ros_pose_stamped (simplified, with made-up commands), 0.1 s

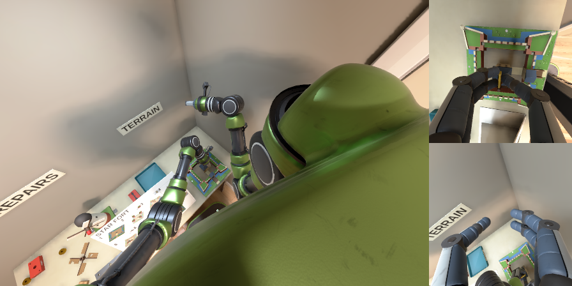R 540 -290 1299, 79 -9 -61, -33 -90 -29, 34, tips 0 -26 145, 12 25 147, -12 25 147. L 390 -208 956, 12 -15 -98, -99 -11 -10, 3, tips 0 10 144, 12 -10 146, -12 -10 146. Base. Camera 85 -43 1810, 38 -30 -87, -62 -78 0
right_pose: {position: {x: 0.5401, y: -0.2896, z: 1.2989}, orientation: {x: -0.871, y: 0.218, z: -0.437, w: 0.060}}
right_gripper: {position: 0.0339}
right_thumb: {thumb_x: 0.0000, thumb_y: -0.0260, thumb_z: 0.1455}
right_index: {index_x: 0.0115, index_y: 0.0253, index_z: 0.1470}
right_middle: {middle_x: -0.0115, middle_y: 0.0246, middle_z: 0.1469}
left_pose: {position: {x: 0.3900, y: -0.2083, z: 0.9556}, orientation: {x: 0.739, y: -0.667, z: 0.095, w: 0.018}}
left_gripper: {position: 0.0028}
left_thumb: {thumb_x: 0.0000, thumb_y: 0.0099, thumb_z: 0.1436}
left_index: {index_x: 0.0115, index_y: -0.0103, index_z: 0.1461}
left_middle: {middle_x: -0.0115, middle_y: -0.0097, middle_z: 0.1462}
base: {forward: 0.0000, left: 0.0000, turn_left: 0.000}

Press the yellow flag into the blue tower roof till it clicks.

right_pose: {position: {x: 0.5399, y: -0.2894, z: 1.2988}, orientation: {x: -0.871, y: 0.218, z: -0.437, w: 0.059}}
right_gripper: {position: 0.0340}
right_thumb: {thumb_x: 0.0000, thumb_y: -0.0264, thumb_z: 0.1455}
right_index: {index_x: 0.0115, index_y: 0.0252, index_z: 0.1470}
right_middle: {middle_x: -0.0115, middle_y: 0.0244, middle_z: 0.1468}
left_gripper: {position: 0.0075}
left_thumb: {thumb_x: 0.0000, thumb_y: 0.0113, thumb_z: 0.1436}
left_index: {index_x: 0.0115, index_y: -0.0133, index_z: 0.1461}
left_middle: {middle_x: -0.0115, middle_y: -0.0132, middle_z: 0.1462}
base: {forward: 0.0000, left: 0.0001, turn_left: 0.000}
